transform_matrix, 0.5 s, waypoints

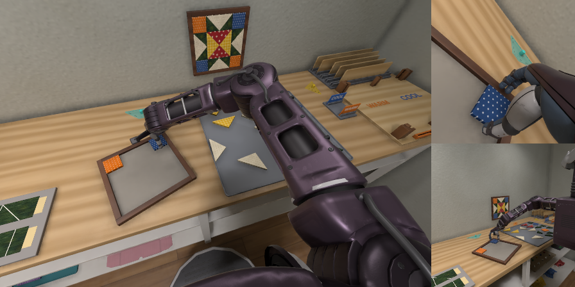R 576 68 27, 1 0 -100, 95 31 1, 57, tips 13 4 105, 20 74 105, 6 74 106, -8 34 52, -18 34 47. Base. Head -17 52. Camera 124 -23 515, 59 -18 -78, -29 -96 0
matrix: -0.313 0.950 0.007 0.576 0.950 0.313 0.001 0.068 -0.001 0.007 -1.000 0.027; gripper: 0.057; thumb: 0.013 0.004 0.105; index: 0.020 0.074 0.105; middle: 0.006 0.074 0.106; ring: -0.008 0.034 0.052; little: -0.018 0.034 0.047
base: 0.000 0.000 0.000
head: -0.299 0.900

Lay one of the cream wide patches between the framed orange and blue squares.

matrix: -0.347 0.938 0.005 0.572 0.938 0.348 -0.007 0.046 -0.008 0.002 -1.000 0.065; gripper: 0.080; thumb: 0.012 -0.009 0.104; index: 0.020 0.087 0.105; middle: 0.005 0.087 0.106; ring: -0.008 0.034 0.056; little: -0.017 0.032 0.050
